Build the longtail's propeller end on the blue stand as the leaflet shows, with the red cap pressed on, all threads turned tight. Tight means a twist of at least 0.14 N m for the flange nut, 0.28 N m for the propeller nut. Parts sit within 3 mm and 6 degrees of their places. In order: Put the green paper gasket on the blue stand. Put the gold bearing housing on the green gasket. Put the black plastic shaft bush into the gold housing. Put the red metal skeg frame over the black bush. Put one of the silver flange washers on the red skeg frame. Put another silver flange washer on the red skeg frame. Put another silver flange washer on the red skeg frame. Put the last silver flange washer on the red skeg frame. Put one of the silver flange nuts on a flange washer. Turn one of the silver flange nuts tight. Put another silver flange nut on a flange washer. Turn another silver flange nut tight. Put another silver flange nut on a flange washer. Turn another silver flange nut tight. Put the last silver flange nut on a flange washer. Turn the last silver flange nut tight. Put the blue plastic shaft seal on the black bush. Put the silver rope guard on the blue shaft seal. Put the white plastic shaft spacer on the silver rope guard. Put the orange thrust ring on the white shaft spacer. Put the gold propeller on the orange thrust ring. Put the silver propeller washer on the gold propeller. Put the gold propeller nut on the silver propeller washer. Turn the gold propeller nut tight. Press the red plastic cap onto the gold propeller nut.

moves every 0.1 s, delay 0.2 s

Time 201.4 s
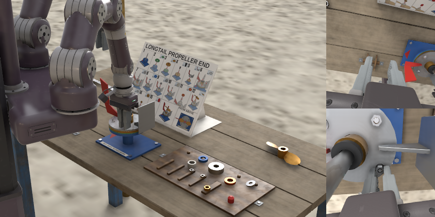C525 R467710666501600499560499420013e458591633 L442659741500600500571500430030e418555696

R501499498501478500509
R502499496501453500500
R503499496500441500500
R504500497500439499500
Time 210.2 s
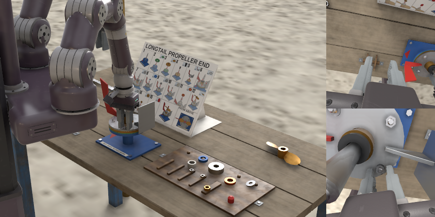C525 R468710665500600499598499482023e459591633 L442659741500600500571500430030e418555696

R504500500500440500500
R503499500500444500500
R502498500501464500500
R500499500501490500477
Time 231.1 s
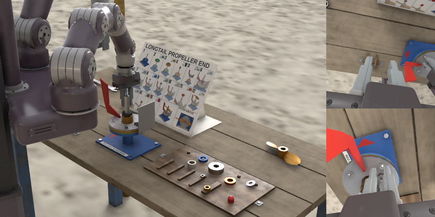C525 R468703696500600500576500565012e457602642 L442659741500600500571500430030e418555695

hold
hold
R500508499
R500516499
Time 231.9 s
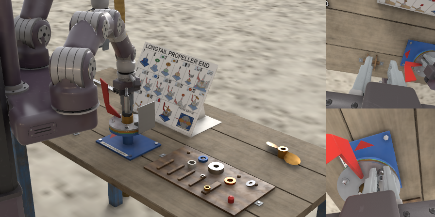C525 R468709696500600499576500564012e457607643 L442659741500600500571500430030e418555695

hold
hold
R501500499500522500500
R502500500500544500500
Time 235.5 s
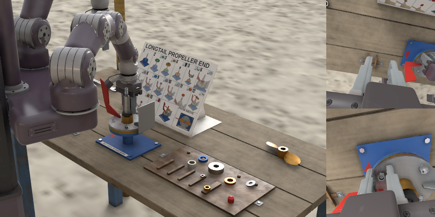C525 R470710696500600499591500458023e458608644 L442659741500600500571500430030e418555695

R497499499500440500500
R496499498500439500500
R496499497501439500500
R497499497501444500500
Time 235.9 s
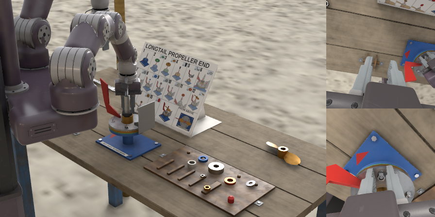C525 R468710696500600499589500545023e457609644 L442659741500600500571500430030e418555695

R499499497500465499500
R500499498500491499477
R501499500500522500500
R502499501500547500500
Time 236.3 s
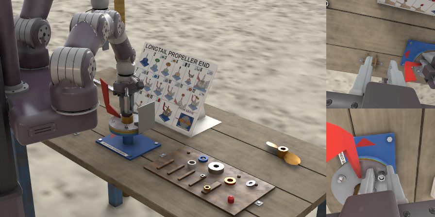C525 R468710696500600499568500574014e457608644 L442659741500600500571500430030e418555695

R502499500500559500500
R503499500500561500500
R503499499500560500500
R503499498501560500500
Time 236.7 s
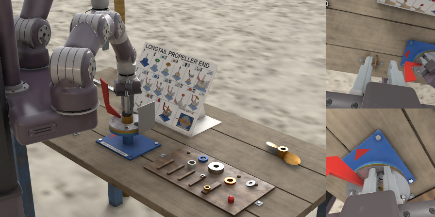C525 R469710696500600499600500499014e457609644 L442659741500600500571500430030e418555696

R503499498501560500500
R502499497500557500500
R501499498500536500500
R500499499500509500510
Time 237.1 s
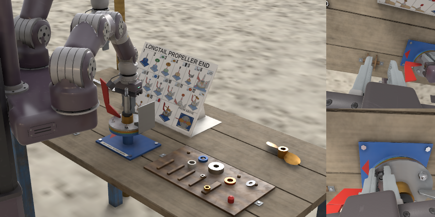C525 R470710696500600499572499430014e458608644 L442659741500600500571500430030e418555695

R499499500500477500509
R497499500500453500500
R497499499500442500500
R497499499500440500500
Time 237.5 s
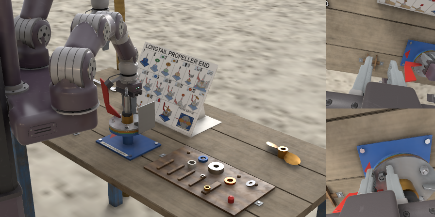C525 R470710696500600499586499449023e458609644 L442659741500600500571500430030e418555696

R496499499500439500500
R496498498501439500500
R497499497501440500500
R497499497500444500500
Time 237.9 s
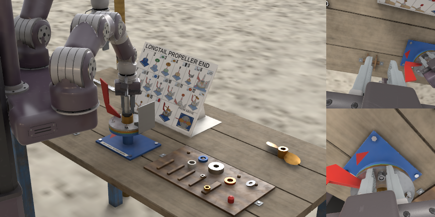C525 R468710696500600499590500544023e457608644 L442659741500600500571500430030e418555695

R498499497500464500500
R500499498500490500478
R501499499500523500500
R502499500500548500500
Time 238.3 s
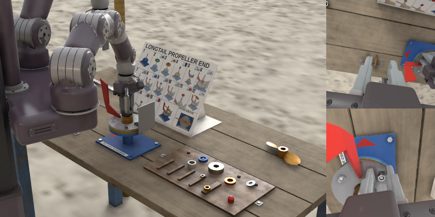C525 R468710696500600499567501574013e457608644 L442659741500600500571500430030e418555695

R502499500500559500500
R503499500500560499500
R503499499500560499500
R503499498500560500500
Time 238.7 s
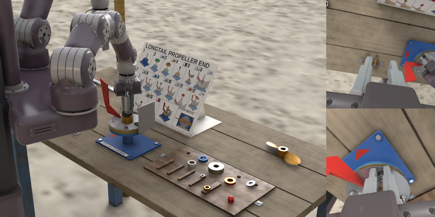C525 R469710696500600499600500499012e457608644 L442659741500600500571500430030e418555695

R503499498500560500500
R502499497500557500500
R501499498500536500500
R500499498500513500500
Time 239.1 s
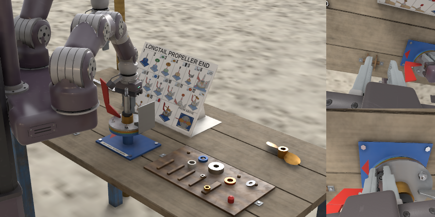C525 R470710696500600499572499430012e458608644 L442659741500600500571500430030e418555695

hold
hold
R499499500500475500510
R498498500501451500500
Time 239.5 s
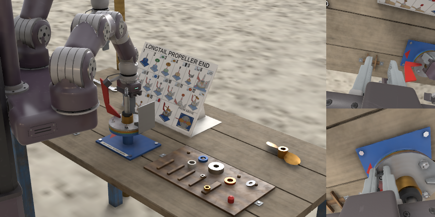C525 R470710696500600499566499425015e458608644 L442659741500600500571500430030e418555696

R497498500501441500500
R496499499500440500500
R496499499500439500500
R496499498500439500500
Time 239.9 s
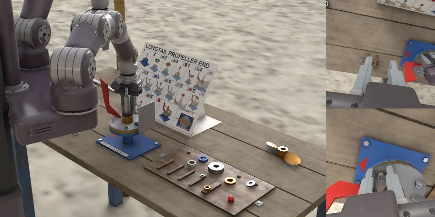C525 R469710696500600499600500501022e458608644 L442659741500600500571500430030e418555695

R497499497501440500500
R497499497501444500500
R498498498500464499500
R499499498500490499478
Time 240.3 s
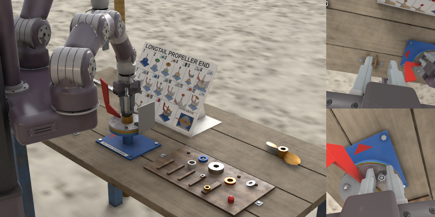C525 R468710696500600500572501570022e457608644 L442659741500600500571500430030e418555695

R501499499500523500500
R502500500500548500500
R503500499500558500500
R503500499500560500500
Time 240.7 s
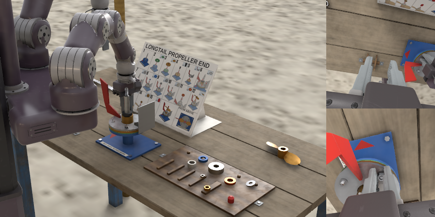C525 R468710696500600499586500551014e457608644 L442659741500600500571500430030e418555695

R503500498500561500500
R503500497500561500500
R502500496500561500500
R502500496500556500500
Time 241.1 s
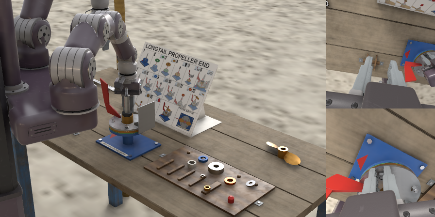C525 R470710696500600499590499456014e458608644 L442659741500600500571500430030e418555695

R500500497500535500500
R499500498500509500510
R498500499500478500509
R497499500500453500500
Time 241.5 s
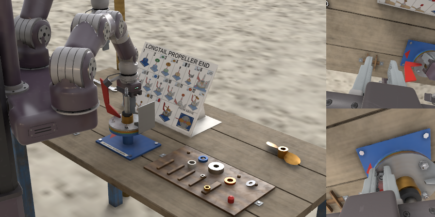C525 R470711695501600499568499426023e458608644 L442659741500600500571500430030e418555695

R497498501500441500500
R497498500500439500500
R497499499500440500500
R496499498500440500500
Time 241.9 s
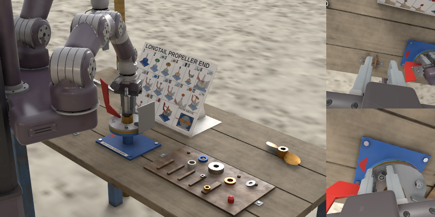C525 R469710696500600499600500502023e458608644 L442659741500600500571500430030e418555695

R496499497500440500500
R497499497501443500500
R499499498501464500500
R500499498500491500478
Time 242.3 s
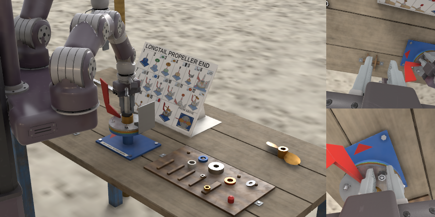C525 R468710696500600499571500570023e457608644 L442659741500600500571500430030e418555695

R501499499500523500500
R502499500500547500500
R503499500500558500500
R503499499500560500500
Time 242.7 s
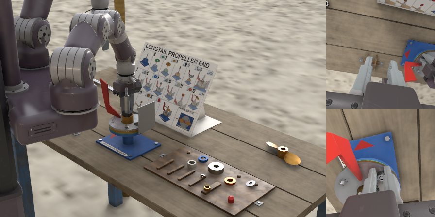C525 R468710696500600499591500542014e457608644 L442659741500600500571500430030e418555695

R503499498500561500500
R503499498500561500500
R502499497500560500500
R502499497500556500500
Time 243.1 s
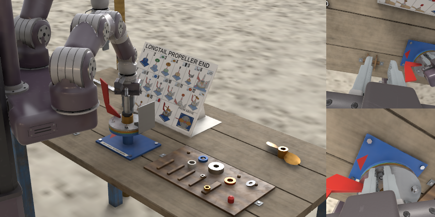C525 R470710696500600499594499466014e458608644 L442659741500600500571500430030e418555695

R501499497500536500500
R500499498500510500510
R498499499500478500509
R497499500500453500500
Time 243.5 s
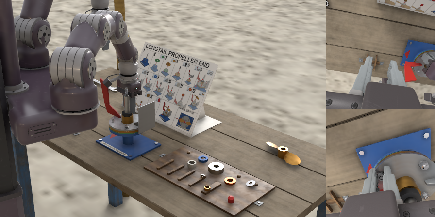C525 R470710696500600499564499424024e458608644 L442659741500600500571500430030e418555695

R497499500500441500500
R497499500500439500500
R497499499500440500500
R496499498500440500500
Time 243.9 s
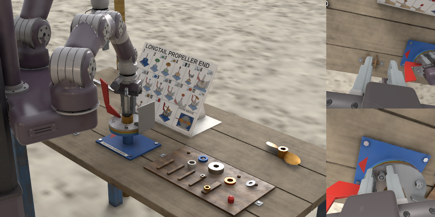C525 R469710696500600499600500491023e458608644 L442659741500600500571500430030e418555695

R496499497500439500500
R497499497501443500500
R499499498501464500500
R500499498500491500478
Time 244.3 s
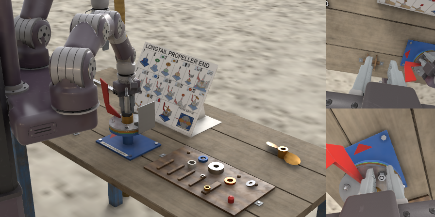C525 R468710696500600499571500570023e457608644 L442659741500600500571500430030e418555695

R501499499500523500500e500506498 Le500500501
R502499500500548500500
R503499500500559500500
R503499499500560500500
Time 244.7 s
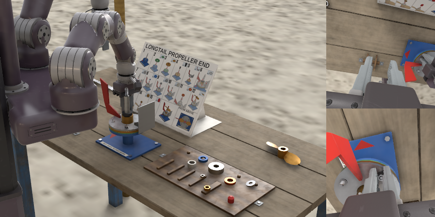C525 R468711696500600499591500542012e457609643 L442659741500600500571500430030e418555696

R503499498500560500500
R503499498500560500500
R502499497500561500500
R502499496500557500500
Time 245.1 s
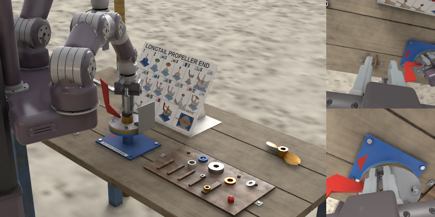C525 R470711696500600499594500466012e458609643 L442659741500600500571500430030e418555696

R501499497500536500500
R500499498500509500510
R498499499500477500500
R497499500500453500500
